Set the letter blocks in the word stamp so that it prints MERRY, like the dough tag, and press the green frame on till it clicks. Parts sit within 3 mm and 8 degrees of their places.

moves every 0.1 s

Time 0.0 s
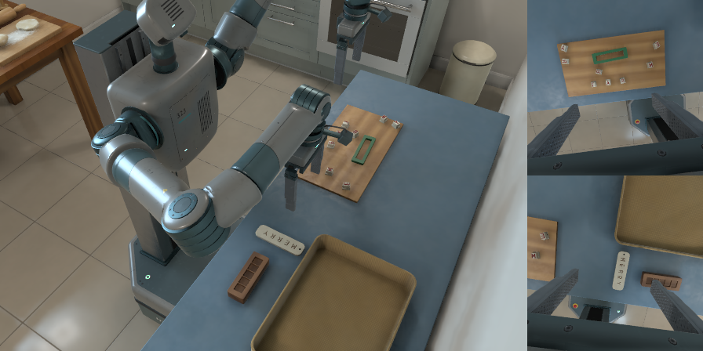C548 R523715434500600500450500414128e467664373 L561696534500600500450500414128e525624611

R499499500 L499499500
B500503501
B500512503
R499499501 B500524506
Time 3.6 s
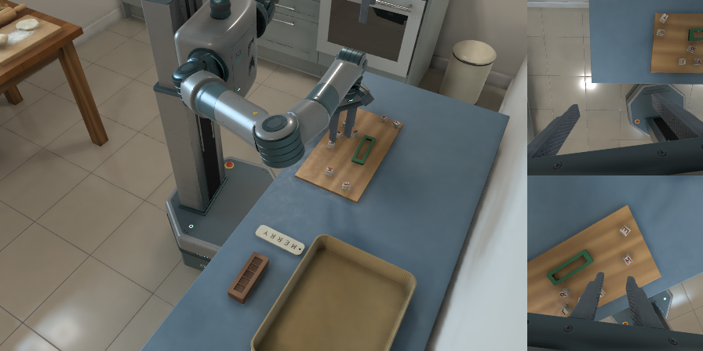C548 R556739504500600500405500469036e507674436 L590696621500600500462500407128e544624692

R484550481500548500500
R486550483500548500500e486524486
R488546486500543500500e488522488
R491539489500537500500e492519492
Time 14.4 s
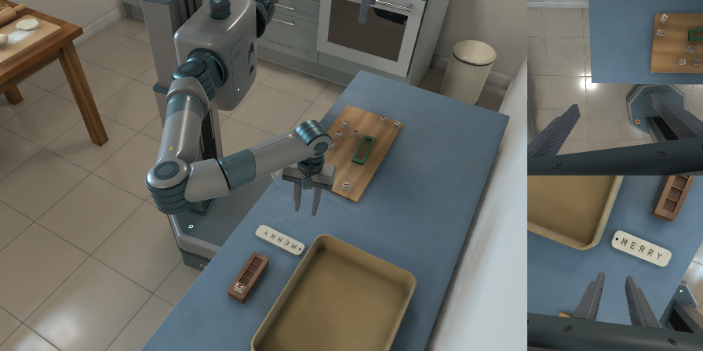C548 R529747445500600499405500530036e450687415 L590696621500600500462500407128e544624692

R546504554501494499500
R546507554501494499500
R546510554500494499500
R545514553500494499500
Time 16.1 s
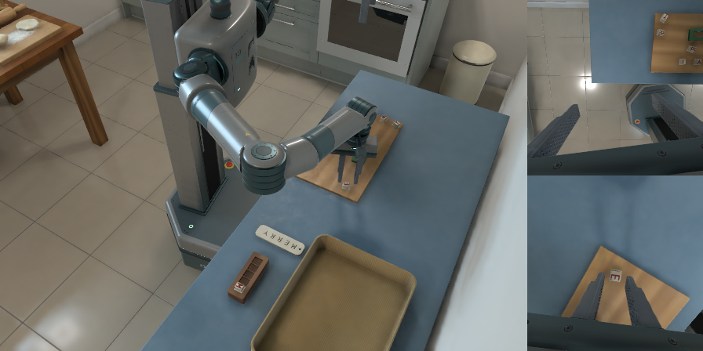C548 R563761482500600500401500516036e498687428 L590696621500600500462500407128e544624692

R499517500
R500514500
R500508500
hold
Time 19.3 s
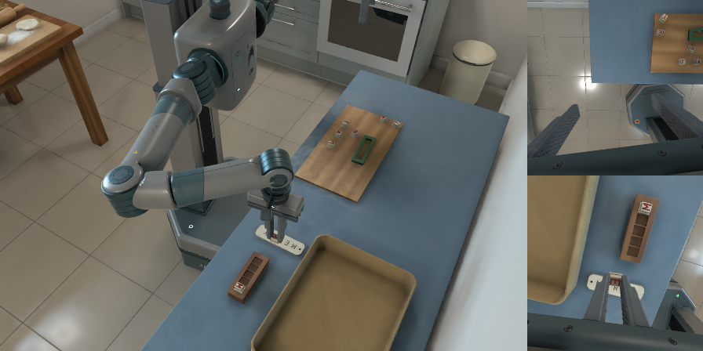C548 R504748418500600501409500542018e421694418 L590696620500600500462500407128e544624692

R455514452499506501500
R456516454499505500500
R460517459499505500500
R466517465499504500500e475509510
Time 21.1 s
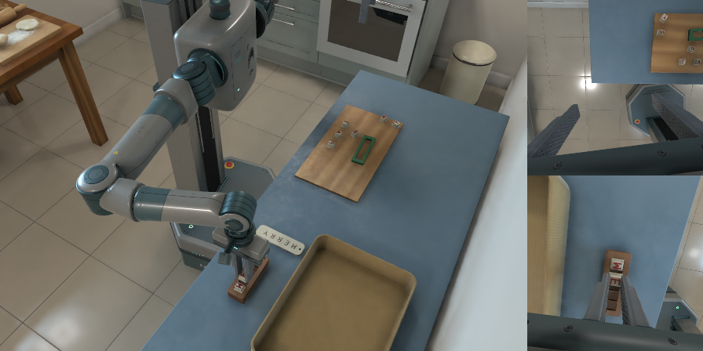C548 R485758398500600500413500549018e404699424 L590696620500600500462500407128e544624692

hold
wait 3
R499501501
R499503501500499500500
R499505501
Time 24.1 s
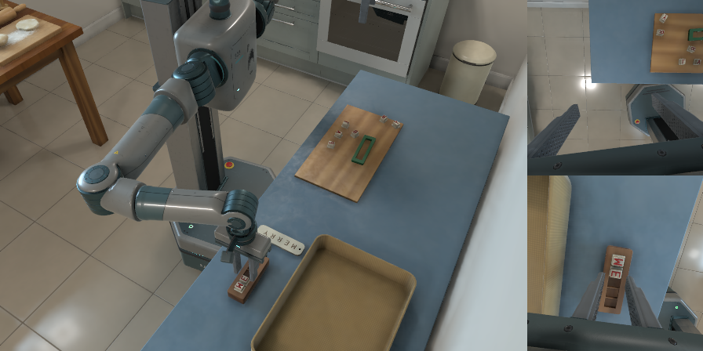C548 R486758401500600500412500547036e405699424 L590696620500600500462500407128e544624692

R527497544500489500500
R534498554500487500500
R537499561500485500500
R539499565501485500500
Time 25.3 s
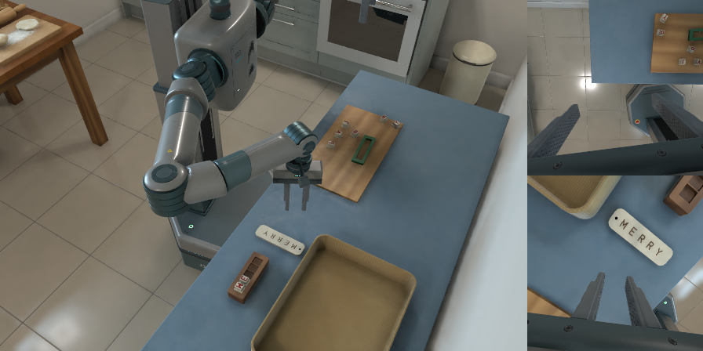C548 R522757456500600500400500502036e448689415 L590696621500600500462500407128e544624692

R540499567500484500500e583487511
R541499567501484500500e583488516
R540499568501484500500e582488521
R540499567501484499500
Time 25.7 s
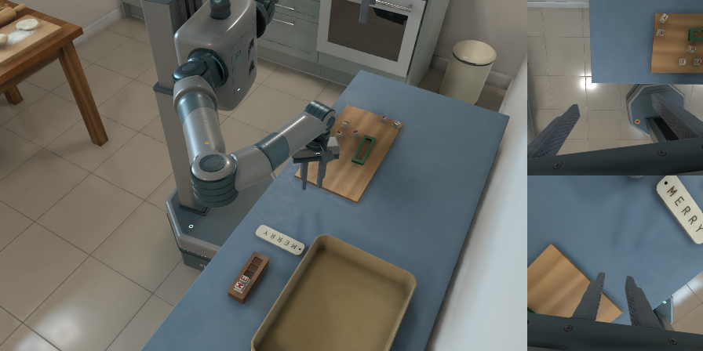C548 R535757476499600499401499485036e474685419 L590696621500600500462500407128e544624692

R540499567501484499500
R540499567501484499500
R540499567501484500500e575496540
R541500567501484500500e573495546
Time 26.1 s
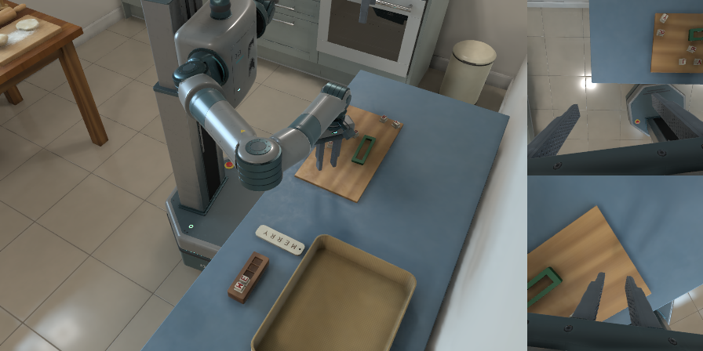C548 R549757496500600500405499468036e498683429 L590696621500600500462500407128e544624692

R541500567500484499500
R540500566500484499500
R540499566501484499500
R540500566501484499500
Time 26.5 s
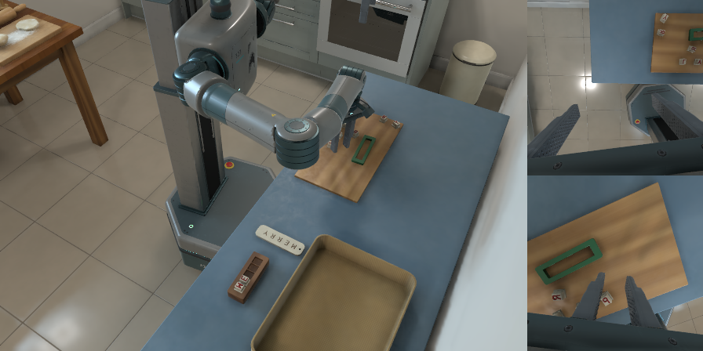C548 R562757517499600499412499452036e520682444 L590696621500600500462500407128e544624692

R539501565501485499500e551502558
R535504559500486499500
R530507550500488499500
R522509537501491499500
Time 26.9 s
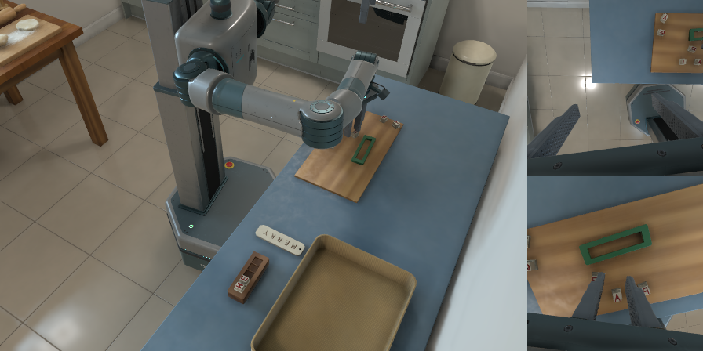C548 R574758536499600499421499439036e535683461 L590696621500600500462500407128e544624692

R515509525501494499500
hold
R503503506
hold
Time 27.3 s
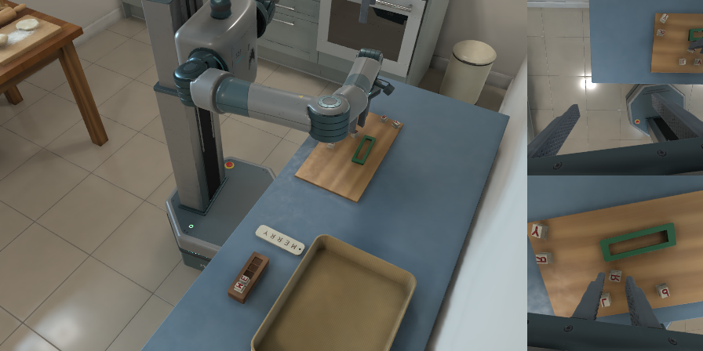C548 R578761542500600500424500435036e539685467 L590696621500600500462500407128e544624692

hold
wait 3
R498499499
R498499498
hold
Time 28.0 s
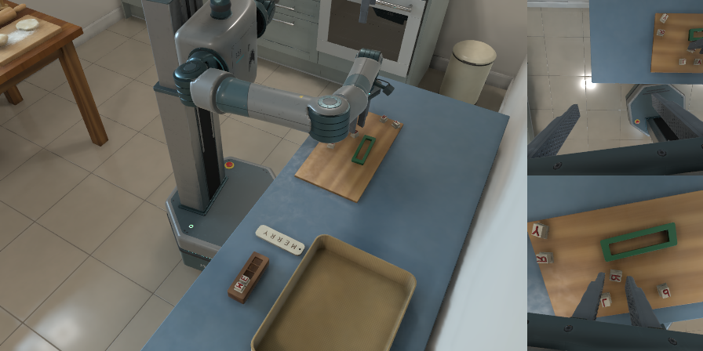C548 R578761542500600500424500435036e539685467 L590696621500600500462500407128e544624692

hold
hold
hold
R498508500500499500500
R498515500
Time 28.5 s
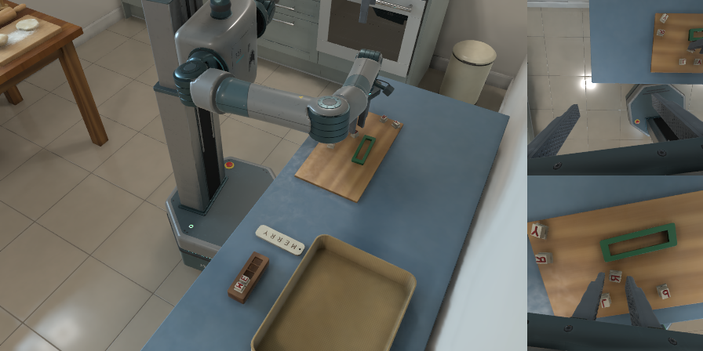C548 R578762542500600500424500435036e539685467 L590696621500600500462500407128e544624692

R498518500
R499514500
R499508500
hold
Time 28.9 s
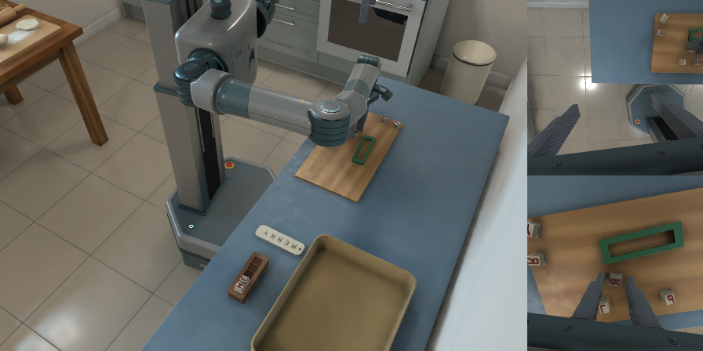C548 R578766542500600500424500434036e539688467 L590696621500600500462500407128e544624692

hold
R499500499500500500473
hold
hold
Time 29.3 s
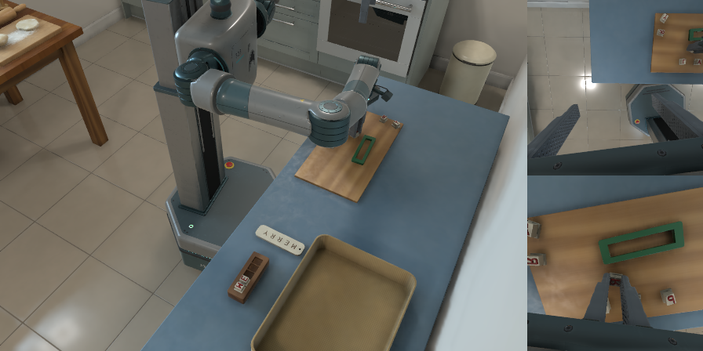C548 R578767542500600500424500434018e539688467 L590696621500600500462500407128e544624692

hold
R498497499
R498487499
R497475497
R493467491500502500500
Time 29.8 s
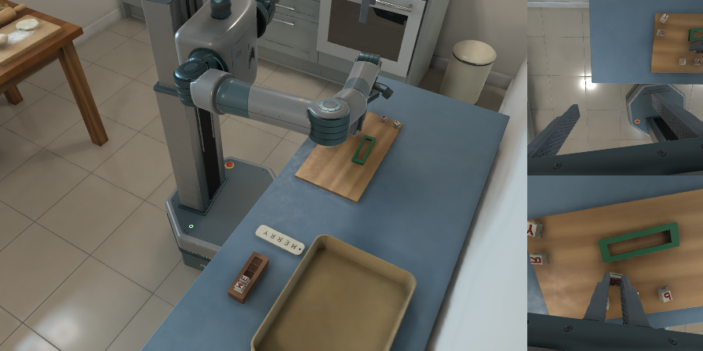C548 R577763541500600500424500435018e539687466 L590696621500600500462500407128e544624692

R488467482500505500500
R480476469500508500500
R472486457500511500500e471489462
R466494447500513500500
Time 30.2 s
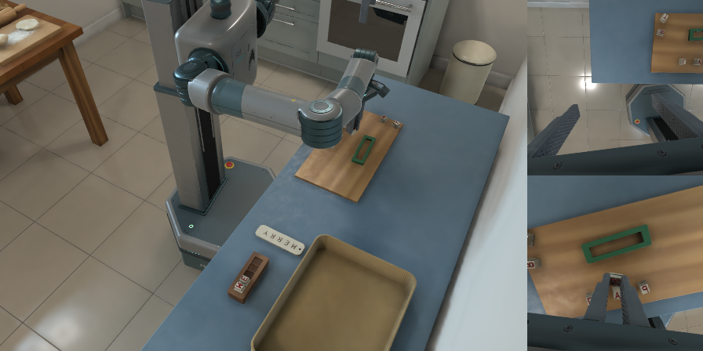C548 R572756532500600500419500441018e533682459 L590696621500600500462500407128e544624692

R462497441500515500500
R459499438500516501500
R458499437500516501500
R458499436500516501500e441502450
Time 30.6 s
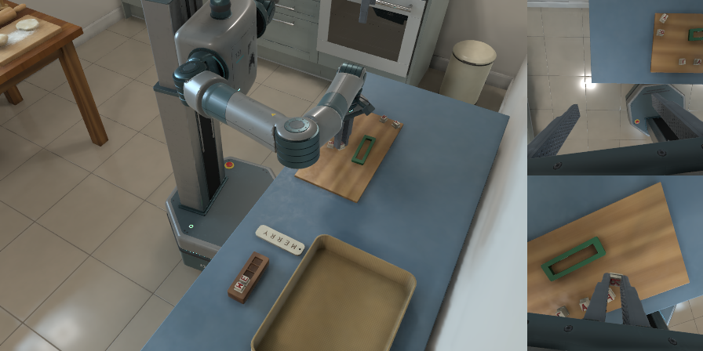C548 R559755513500600501410501456018e518681442 L590696621500600500462500407128e544624692

R458499436499516501500e438501453
R458499436499516500500e434502456
R458500437499516500500e432505460
R458500437500516500500e427506463
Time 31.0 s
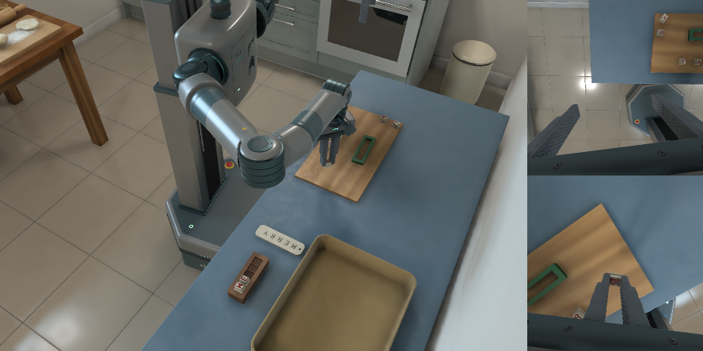C548 R546755493501600500404501472018e497682428 L590696621500600500462500407128e544624693

R459500437500516501500
R459499437500516501500
R459499437500516501500
R458499437499516500500
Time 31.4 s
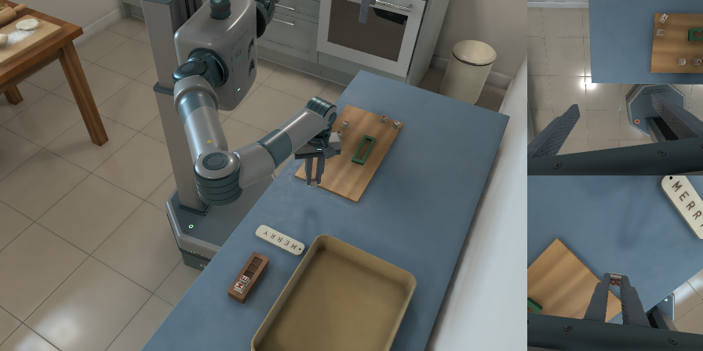C548 R534755474500600501401500489018e473685418 L590696621500600500462500407128e544624692

R458499437499516500500
R458499437499516500500e425510492
R459499437499516501500
R459500437499516501500
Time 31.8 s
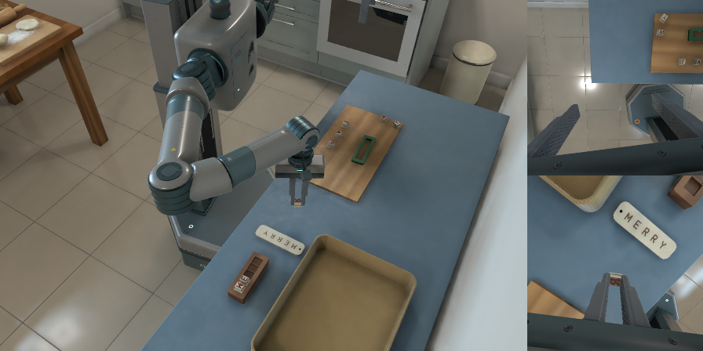C548 R521755454500600500400500506018e448689415 L590696621500600500462500407128e544624692

R459500437499516501500
R458500437500516500500
R458499437500516500500
R458499437499517500500
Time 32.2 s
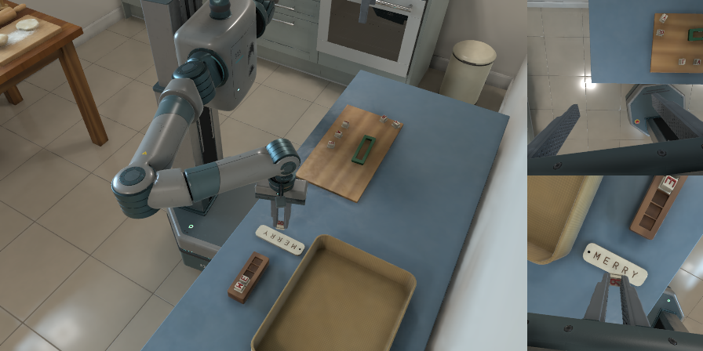C548 R508755434501600501403500523018e427693417 L590696620500600500462500407128e544624692

R459499437499517500500
R459500437499516501500
R460501438499516501500
R463502444499514501500
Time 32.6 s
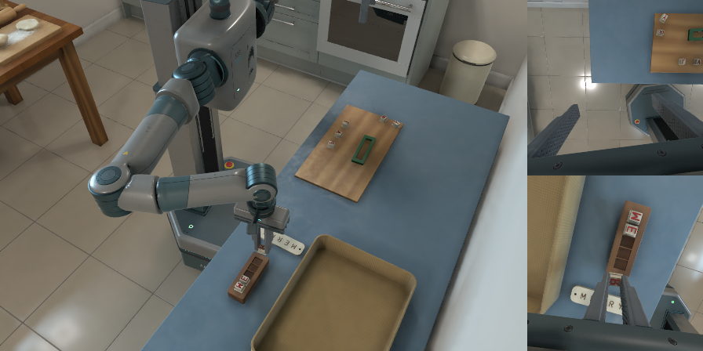C548 R495756415500600501408500540018e412697421 L590696620500600500462500407128e544624692

R468503453499512500500
R476504465499509500500
R483504476499506500500
R490503487499504500500
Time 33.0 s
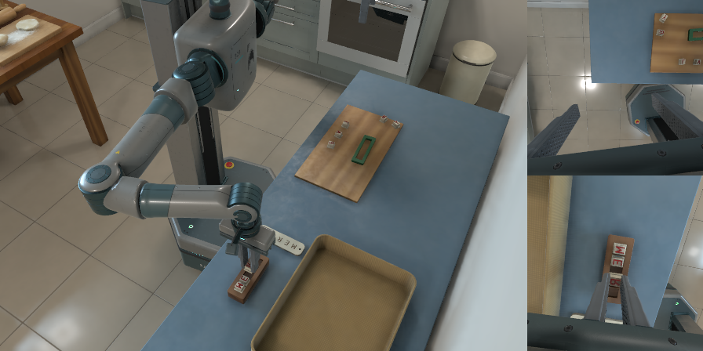C548 R488757404500600501413500549018e406698423 L590696620500600500462500407128e544624692

R495501494
hold
hold
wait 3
R501499502
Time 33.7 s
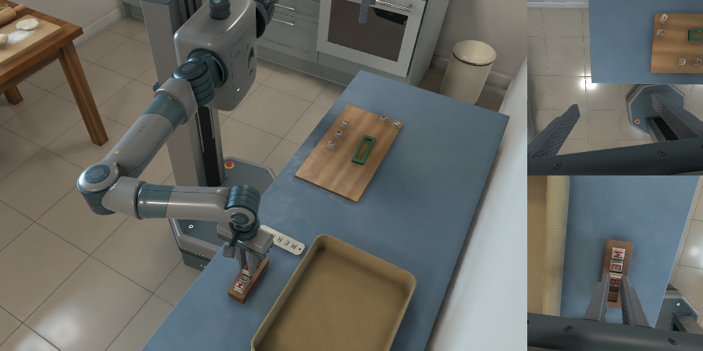C548 R487758403500600500413500550018e405698423 L590696620500600500462500407128e544624692

hold
R501498502
R500498502
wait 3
R500500501
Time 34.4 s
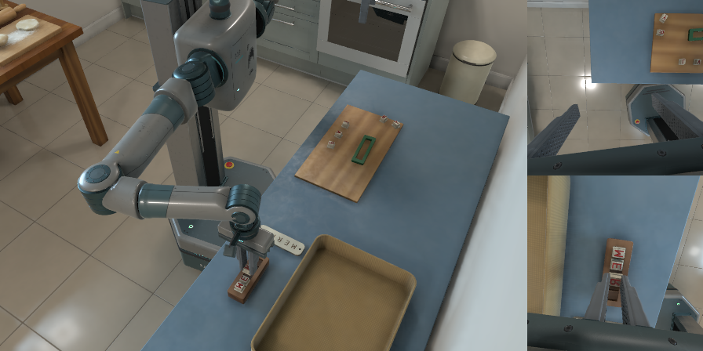C548 R487758403500600500413500550018e405698423 L590696620500600500462500407128e544624692

R500502501500499500500
R500505502
R500506502
R499506501
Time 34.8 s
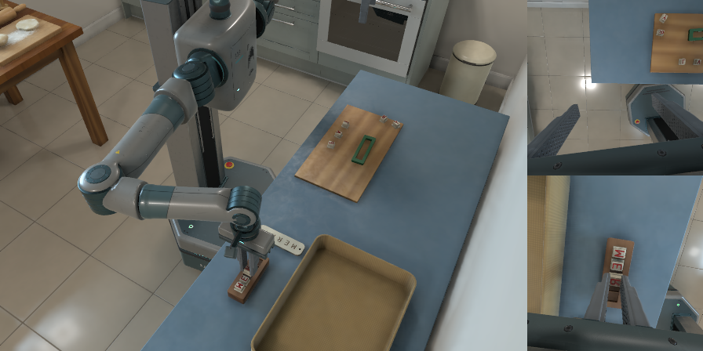C548 R488759403500600500413500549018e405698423 L590696620500600500462500407128e544624692

R499506501
R499506501
R500507501
R500507501
